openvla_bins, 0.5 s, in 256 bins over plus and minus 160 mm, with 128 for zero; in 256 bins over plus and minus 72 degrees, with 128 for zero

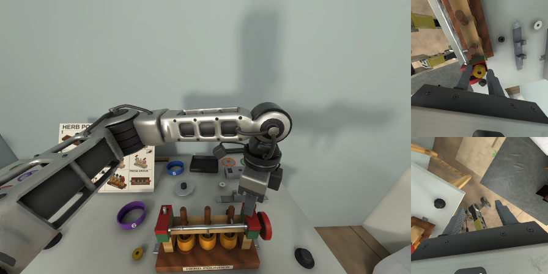R 419 257 220, 0 90 44, 73 30 -62, 69. L 110 161 334, 0 90 44, 50 -38 78, 34. Base. Camera 478, 0 -90 -44

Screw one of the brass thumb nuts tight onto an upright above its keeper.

128 128 128 128 128 128 160 128 128 128 128 35 83 79 128 128 128
